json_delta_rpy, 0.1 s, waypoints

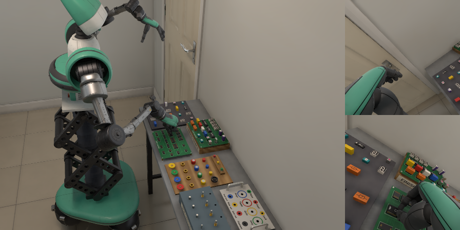R 409 -173 24, 0 10 -99, 100 -8 -1, 0, tips 15 40 122, 17 53 123, 6 45 63, -10 43 56, -22 42 51. L 399 201 390, 0 0 -100, -100 0 0, 96, tips 15 12 123, 21 -106 124, 4 -106 125, -13 -107 122, -28 -104 102. Base. Camera 30 -1479 1119, 23 77 -59, 96 -27 2

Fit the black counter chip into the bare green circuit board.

{"right": {"position": {"x": -0.1, "y": -0.1, "z": -8.9}, "rotation": {"roll": 0.0, "pitch": 0.1, "yaw": 0.0}, "thumb": {"thumb_x": 1.7, "thumb_y": 12.4, "thumb_z": -5.0}, "index": {"index_x": 2.0, "index_y": -11.2, "index_z": -5.1}, "ring": {"ring_x": -0.1, "ring_y": 0.2, "ring_z": -0.2}, "little": {"little_x": 0.3, "little_y": 0.0, "little_z": 0.0}}, "left": {"position": {"x": 1.1, "y": 0.0, "z": -0.3}}, "base": {"forward": -0.4, "left": 0.0, "turn_left": 0.0}}
